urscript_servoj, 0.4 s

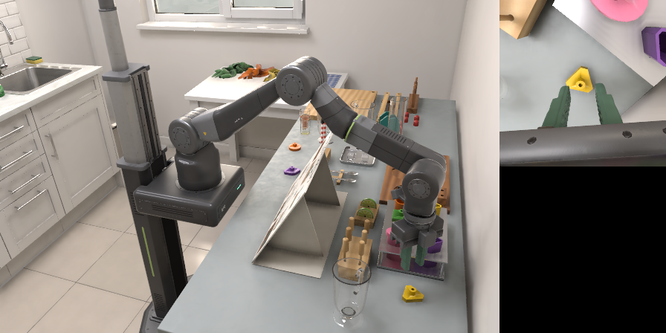R joints 12 67 41 -1 70 36, 742 -216 943, 2 -3 -100, 74 67 0, 31. Torso joints 532. Base. Camera 705 -1079 1685, -34 80 -50, 93 36 -6
servoj([0.2086, 1.1685, 0.7216, -0.0245, 1.2201, 0.6361])
rq_move(183)
set_torso([0.532])
set_base([0.000, 0.000, 0.0000])

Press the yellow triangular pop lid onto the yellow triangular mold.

servoj([0.2395, 1.2624, 0.6106, 0.0016, 1.2683, 0.5925])
set_base([0.000, 0.000, -0.0001])
